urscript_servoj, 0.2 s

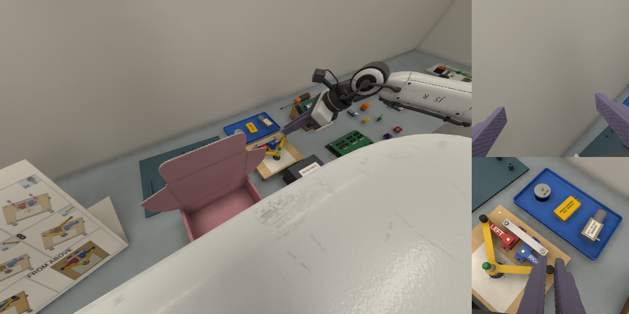R joints 104 105 -112 122 -91 55 -14, 398 -411 102, 45 24 -86, 48 -88 0, 11. L joints 35 73 29 121 -72 78 -1, 407 295 513, 77 -58 -28, -63 -77 -13, 128. Torso joints 391. Base. Head -30 54. Camera 133 -37 510, 50 -30 -81, -51 -86 0
servoj([1.8228, 1.8302, -1.9519, 2.1224, -1.5809, 0.9662, -0.2372]) # right
rq_move(232) # right
servoj([0.6029, 1.2814, 0.5060, 2.1203, -1.2635, 1.3590, -0.0119]) # left
rq_move(0) # left
set_torso([0.391])
set_base([0.000, 0.000, 0.0000])
set_head([-0.5302, 0.9466])

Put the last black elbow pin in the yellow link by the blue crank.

servoj([1.8153, 1.8247, -1.9612, 2.1206, -1.5882, 0.9506, -0.2339]) # right
rq_move(254) # right
set_base([0.000, 0.000, 0.0004])
